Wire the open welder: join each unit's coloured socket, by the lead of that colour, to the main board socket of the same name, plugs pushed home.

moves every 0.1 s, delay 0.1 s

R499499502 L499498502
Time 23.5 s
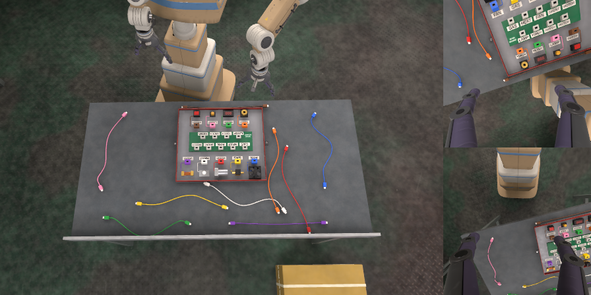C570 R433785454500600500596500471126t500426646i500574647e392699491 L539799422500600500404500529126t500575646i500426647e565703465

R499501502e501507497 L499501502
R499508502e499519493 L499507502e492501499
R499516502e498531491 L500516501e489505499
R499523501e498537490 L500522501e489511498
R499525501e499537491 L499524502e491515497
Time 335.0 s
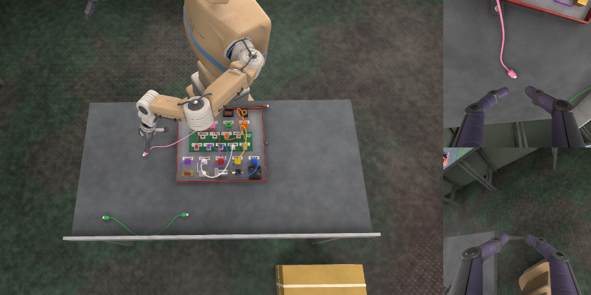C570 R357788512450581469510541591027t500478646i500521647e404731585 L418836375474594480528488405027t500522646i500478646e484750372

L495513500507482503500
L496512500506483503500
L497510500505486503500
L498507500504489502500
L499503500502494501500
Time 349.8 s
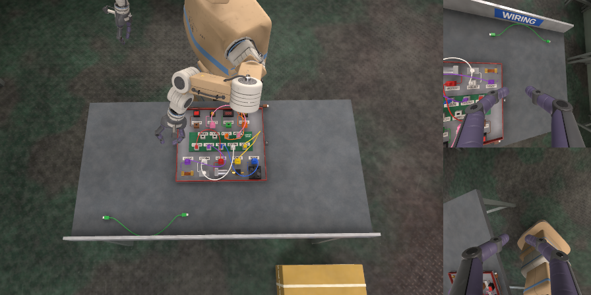C570 R394809495484596477530527592027t500478646i500521647e398726562 L450792362467589468406467505028t500522646i500478647e524718369

R507502498500500498500 L489492494494518506500e514518486
R507502498500500498500 L490493494494517506500e513520487
R505502498 L492494494495514505500
R504501499500500499500 L494495496496510504500
R502500500500500499500 L496496499498506503500
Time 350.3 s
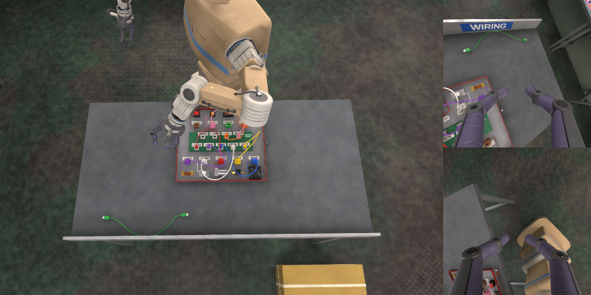C570 R397810494487597478531526592027t500478646i500521647e398726560 L444789358450582472416460535028t500522646i500478647e531726364

R501499501
hold
hold
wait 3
R500499502 L501498501
hold
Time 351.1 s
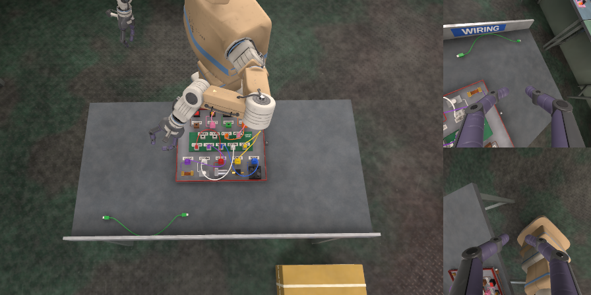C570 R397810494487597478531525592027t500478646i500521647e398726560 L443788358447580473418459539028t500522646i500478647e532727363

hold
hold
B499501502
B495502509
B490504520
B485507531
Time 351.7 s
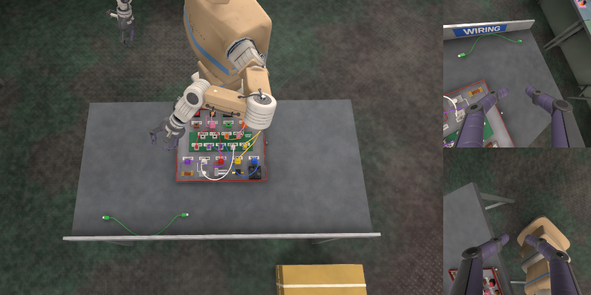C570 R398811492488597478530525592027t500478646i500521647e398726558 L447788357448581472417459537028t500522646i500478647e538726364

B480509541
B475511550
B471512558
R501499501 B468514565
B464515572
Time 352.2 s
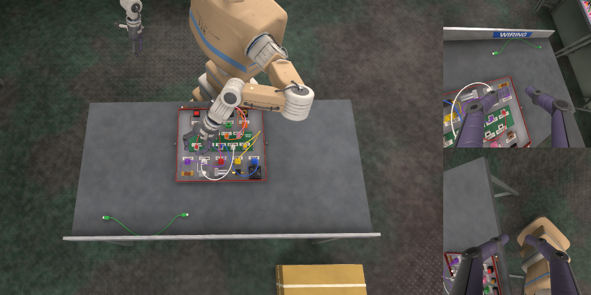C570 R411810478491597476515525596027t500478646i500521647e401726544 L480788352452580464412459524028t500522646i500478647e567727372

B462516576
B461516578
B459516580
B459516581
B460517581
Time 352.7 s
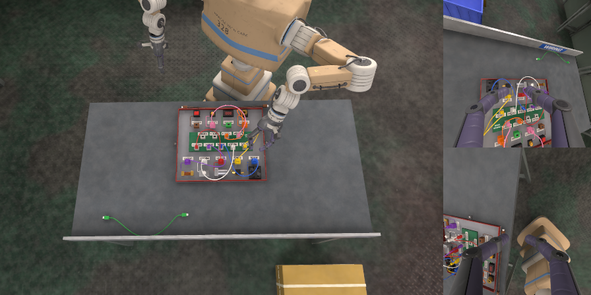C570 R444810456499597475485525596027t500478646i500521647e415726512 L549788357466580451409459496028t500522646i500478647e630727408

B462516576
B464515571
L498499501500500499500 B466514567
L499498502 B470513560
B475511551
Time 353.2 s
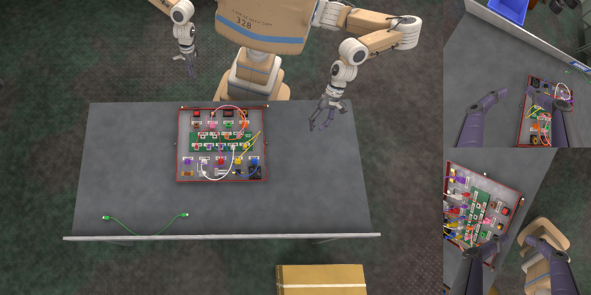C570 R476810446506597475460525588027t500478646i500521647e433726493 L604788379480581444413459472028t500522646i500478647e667726447

B479509542
B484507532
B489505522
B495502511
hold
